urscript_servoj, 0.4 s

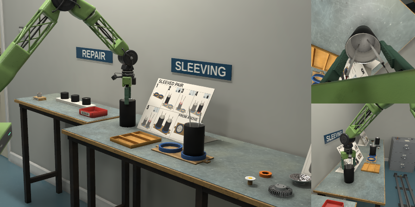R joints -19 35 101 0 44 29, 803 249 141, 0 0 -100, 19 98 0, 89. Torso joints 564. Base. Camera 624 -2126 627, 14 97 -21, 99 -14 1
servoj([-0.3234, 0.6091, 1.7713, 0.0009, 0.7607, 0.5116])
rq_move(36)
set_torso([0.564])
set_base([0.000, 0.000, 0.0000])

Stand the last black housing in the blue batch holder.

servoj([-0.3232, 0.5891, 1.7557, 0.0015, 0.7956, 0.5111])
rq_move(60)
set_base([0.000, 0.000, -0.0002])
